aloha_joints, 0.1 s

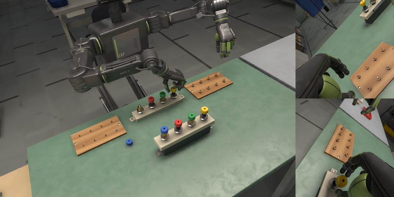R joints 96 26 -82 89 103 -64 -13, 488 14 83, 0 -1 -100, 25 97 -1, 35, tips 15 22 125, 24 72 125, 6 72 125, -10 40 66, -21 39 60. L joints 101 68 -75 103 90 -78 15, 489 311 150, 0 0 -100, -93 36 0, 37, tips 16 -21 124, 23 -73 126, 6 -73 125, -10 -40 66, -21 -39 59. Torso joints 275. Base. Camera 1113 -468 743, -65 35 -67, 55 83 -10
[1.768, 1.196, -1.307, 1.797, 1.579, -1.361, 0.258, 0.38, 0.016, -0.021, 0.124, 0.023, -0.073, 0.126, 0.006, -0.073, 0.125, -0.010, -0.040, 0.066, -0.021, -0.039, 0.059, 1.673, 0.455, -1.437, 1.556, 1.799, -1.124, -0.225, 0.36, 0.015, 0.022, 0.125, 0.024, 0.072, 0.125, 0.006, 0.072, 0.125, -0.010, 0.040, 0.066, -0.021, 0.039, 0.060, 0.275, 0.000, 0.000, 0.000]

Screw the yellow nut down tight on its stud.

[1.771, 1.194, -1.305, 1.795, 1.581, -1.365, 0.257, 0.38, 0.015, -0.021, 0.124, 0.024, -0.073, 0.126, 0.006, -0.073, 0.125, -0.010, -0.040, 0.066, -0.021, -0.039, 0.059, 1.555, 0.335, -1.252, 1.316, 1.929, -1.405, -0.759, 0.37, 0.015, 0.022, 0.125, 0.024, 0.072, 0.125, 0.006, 0.072, 0.125, -0.010, 0.040, 0.066, -0.022, 0.040, 0.059, 0.273, 0.000, 0.000, 0.000]
